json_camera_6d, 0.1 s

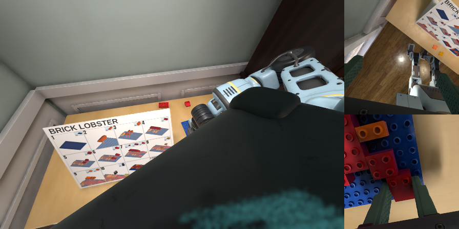R 116 126 634, 0 58 81, 31 77 -55, 30. L -434 15 -38, 0 59 81, 82 -47 34, 110. Base. Head -35 54. Camera 611, 0 -59 -81
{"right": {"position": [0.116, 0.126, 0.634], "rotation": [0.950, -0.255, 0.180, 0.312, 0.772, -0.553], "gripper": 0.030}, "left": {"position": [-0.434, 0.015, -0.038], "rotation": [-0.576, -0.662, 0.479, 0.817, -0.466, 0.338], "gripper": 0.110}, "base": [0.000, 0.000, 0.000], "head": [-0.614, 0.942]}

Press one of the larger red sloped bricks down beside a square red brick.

{"right": {"position": [0.116, 0.127, 0.634], "rotation": [0.949, -0.256, 0.181, 0.314, 0.771, -0.554], "gripper": 0.042}, "left": {"position": [-0.434, 0.015, -0.038], "rotation": [-0.576, -0.662, 0.480, 0.817, -0.466, 0.338], "gripper": 0.110}, "base": [0.000, 0.000, 0.000], "head": [-0.614, 0.942]}
